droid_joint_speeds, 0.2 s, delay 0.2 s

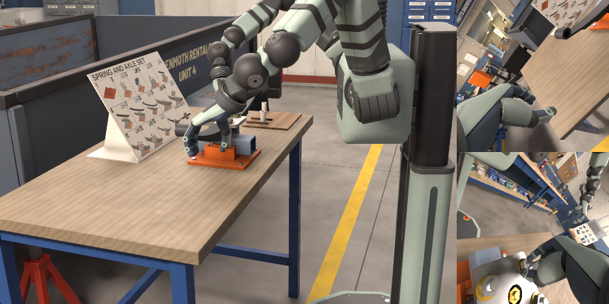R joints 140 24 31 105 -4 -46 -88, 437 -61 939, -1 3 -100, -22 97 4, 6, tips 11 26 104, 14 51 105, 6 36 58, -8 34 52. L joints 168 10 -44 117 -36 -22 -38, 433 380 998, 0 -1 -100, -97 25 0, 40, tips 37 -22 103, 17 -75 105, 6 -75 107, -11 -74 102. Torso joints 634. Base. Camera 278 1467 1388, 10 -94 -34, -99 -10 -3

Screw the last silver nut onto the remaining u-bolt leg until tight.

[0.39, -0.19, 0.12, 0.72, 0.65, 1.53, 1.94, 1.00, 0.000, 0.000, 0.000, 0.000, 0.000, 0.000, 0.000, 0.000, -0.007, 0.000, 0.000, -0.005, 0.00, 0.00, 0.00, -0.01, 0.00, 0.00, 0.00, 0.50, 0.000, 0.000, 0.000, 0.000, 0.000, 0.000, 0.000, 0.000, 0.000, 0.000, 0.000, 0.000, 0.000, 0.000, 0.000, 0.00]
